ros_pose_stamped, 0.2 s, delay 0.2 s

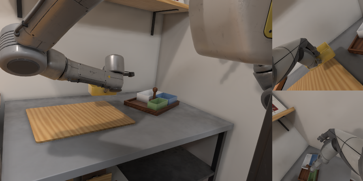R 599 -149 420, 54 63 -56, 73 -68 -7, 104, tips 9 -10 133, 25 112 135, 7 113 135, -11 113 131. L 670 317 109, 37 12 -92, -88 -28 -39, 0, tips 17 -44 133, 25 -58 135, 7 -58 135, -12 -59 130. Base. Camera -251 277 352, 96 -12 -25, -10 -99 10
right_pose: {position: {x: 0.5987, y: -0.1486, z: 0.4200}, orientation: {x: -0.818, y: -0.335, z: -0.416, w: 0.215}}
right_gripper: {position: 0.1037}
right_thumb: {thumb_x: 0.0088, thumb_y: -0.0100, thumb_z: 0.1331}
right_index: {index_x: 0.0249, index_y: 0.1123, index_z: 0.1349}
right_middle: {middle_x: 0.0065, middle_y: 0.1127, middle_z: 0.1353}
right_ring: {ring_x: -0.0114, ring_y: 0.1131, ring_z: 0.1313}
left_pose: {position: {x: 0.6696, y: 0.3172, z: 0.1086}, orientation: {x: -0.792, y: 0.577, z: -0.115, w: 0.162}}
left_gripper: {position: 0.0000}
left_thumb: {thumb_x: 0.0175, thumb_y: -0.0437, thumb_z: 0.1332}
left_index: {index_x: 0.0251, index_y: -0.0579, index_z: 0.1353}
left_middle: {middle_x: 0.0067, middle_y: -0.0579, middle_z: 0.1347}
left_ring: {ring_x: -0.0116, ring_y: -0.0594, ring_z: 0.1305}
base: {forward: 0.0000, left: 0.0000, turn_left: 0.000}

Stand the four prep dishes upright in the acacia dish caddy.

right_pose: {position: {x: 0.5986, y: -0.1489, z: 0.4200}, orientation: {x: -0.818, y: -0.335, z: -0.416, w: 0.215}}
right_index: {index_x: 0.0249, index_y: 0.1122, index_z: 0.1349}
right_ring: {ring_x: -0.0114, ring_y: 0.1130, ring_z: 0.1314}
left_pose: {position: {x: 0.6821, y: 0.2753, z: 0.1094}, orientation: {x: -0.697, y: 0.687, z: -0.142, w: 0.147}}
left_thumb: {thumb_x: 0.0215, thumb_y: -0.0827, thumb_z: 0.1106}
left_index: {index_x: 0.0193, index_y: -0.0318, index_z: 0.1212}
left_middle: {middle_x: 0.0060, middle_y: -0.0456, middle_z: 0.1287}
left_ring: {ring_x: -0.0106, ring_y: -0.0554, ring_z: 0.1295}
